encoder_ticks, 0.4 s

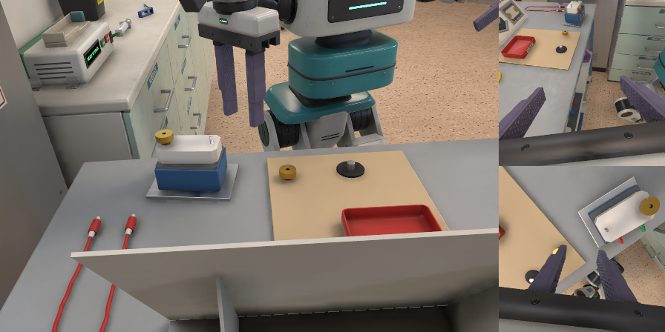R joints -23 135 21 85 -48 85 76, 454 -412 140, 0 0 -100, -91 -42 0, 52. L joints 74 48 -44 94 124 -87 141, 451 110 188, -9 -82 -56, -100 4 9, 128. Torso joints 238. Camera 1065 -589 449, -80 24 -55, 32 95 -6
1782,3586,2282,3016,1498,3015,2911,52,2895,2595,1542,3112,3464,1059,3657,128,238

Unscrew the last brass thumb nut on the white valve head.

1865,3570,2137,2997,1516,3008,3327,52,2896,2595,1542,3113,3464,1059,3657,128,238
